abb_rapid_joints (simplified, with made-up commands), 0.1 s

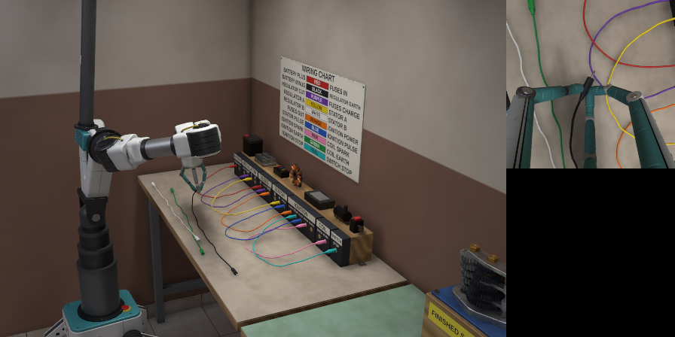R joints 123 54 -113 132 -92 62 -54, 430 -92 79, 26 23 -94, 66 -75 0, 5, tips 0 -20 197, 4 0 200, -3 0 199. Torso joints 265. Base. Camera -430 -2183 997, 44 83 -34, 88 -47 0
MoveAbsJ [122.7,54.2,-113.5,131.6,-92.0,62.0,-53.9], v10, fine, tool0;
g_MoveTo 5.0;
Set_thumb [0.0,-19.7,197.4];
Set_index [4.4,-0.2,200.1];
Set_middle [-2.7,0.1,199.1];
Set_torso [264.6];
Set_base [0.0,0.0,0.0];

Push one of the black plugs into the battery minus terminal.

MoveAbsJ [122.0,39.6,-110.9,123.9,-94.9,65.1,-28.6], v600, fine, tool0;
g_MoveTo 23.4;
Set_thumb [0.0,-5.1,192.9];
Set_index [-21.7,-12.3,186.5];
Set_middle [21.0,-12.2,186.5];
Set_base [0.1,-0.1,0.0];
